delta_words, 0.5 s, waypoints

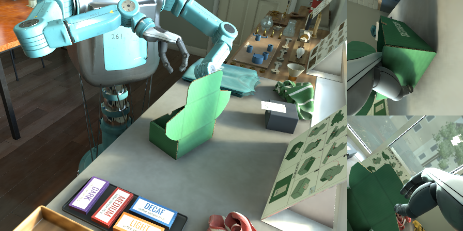R 39 391 858, 32 89 -33, 85 -42 -33, 26, tips 15 27 124, 21 68 125, 4 67 125. L 168 666 928, 41 84 -36, 64 2 77, 5, tips 13 -36 123, 21 -55 123, 4 -56 125. Base. Camera 688, 4 55 83, 100 -8 0

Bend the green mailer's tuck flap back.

R right 55 up 32 near 12 tipaway 5 cw 17 tipright 7 open 1t499501500i500500500m500499500 L right 2 down 3 tipaway 0 close 4t502486495i500505498m500507497 B500500500
